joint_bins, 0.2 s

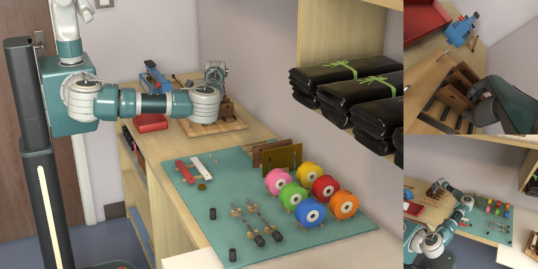R joints 82 13 -86 80 84 -47 -23, 584 177 78, 23 5 -97, 10 99 8, 16, tips 14 32 125, 24 62 126, 6 63 125, -10 43 57, -22 42 51. Torso joints 591. Base. Camera -57 -1569 833, 28 86 -43, 94 -33 -4

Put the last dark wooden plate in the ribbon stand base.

128 128 128 128 128 128 128 57 128 128 128 128 127 127 128 127 128 128 128 130 127 128 131 128 128 128 128
